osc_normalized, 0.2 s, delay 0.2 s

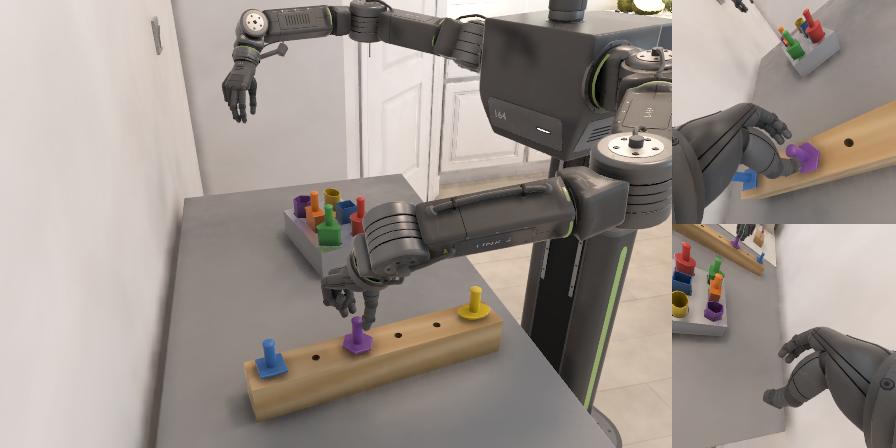R 541 -452 239, 0 0 -100, 70 72 0, 48, tips 13 9 105, 20 70 106, 5 70 105, -8 34 55, -18 33 50. L 607 202 119, 0 0 -100, -14 99 0, 29, tips 13 -19 105, 20 -60 105, 5 -60 105, -9 -34 56, -18 -33 50. Base. Camera 900 760 610, -38 -79 -47, -89 45 -4

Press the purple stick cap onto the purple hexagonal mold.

[0.000, 0.000, 0.000, 0.000, 0.000, 0.000, -0.20, 0.000, 0.000, 0.000, 0.000, 0.000, 0.000, 0.000, 0.000, 0.000, 0.000, 0.000, 0.000, 0.000, 0.000, 0.000, 0.004, 0.001, -0.052, 0.000, 0.000, 0.000, 0.63, 0.000, -0.002, -0.012, 0.000, -0.014, 0.000, 0.000, -0.023, 0.000, 0.000, 0.000, 0.000, 0.000, 0.000, 0.000, 0.000, 0.000, 0.000]
